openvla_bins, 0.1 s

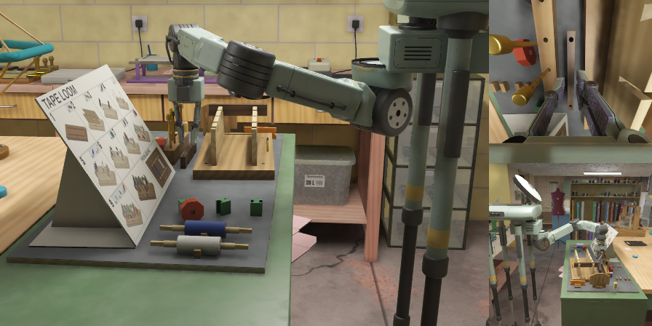R -144 -68 1488, 1 95 30, 100 2 -9, 20. Base. Camera 1306, 0 -96 -29

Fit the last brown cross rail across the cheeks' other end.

128 131 128 128 128 128 43 128 128 128
